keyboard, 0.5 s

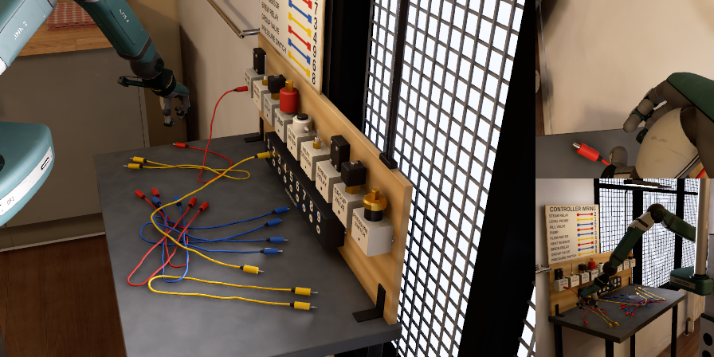R -236 731 1562, 2 100 2, 46 -3 89, 11, tips 17 29 106, 17 65 108, 7 43 74. Base. Camera 808, 0 50 87, 100 0 0

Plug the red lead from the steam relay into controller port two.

> d8 f51 w6 k1 q5 l4
